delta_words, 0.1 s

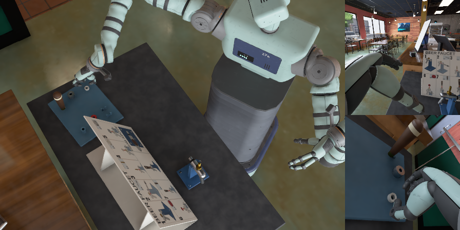R -333 1488 909, -2 100 -1, -98 -2 -21, 16, tips 14 20 90, 14 60 92, 5 36 62. L 392 1190 493, -77 62 11, 34 26 90, 81, tips 13 10 103, 18 -89 104, 3 -89 105. Base. Camera 1522, 1 89 46, 100 -2 0

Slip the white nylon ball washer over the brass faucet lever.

R down 2 open 1t500499500i500500500m500500500 L right 0 B500500500
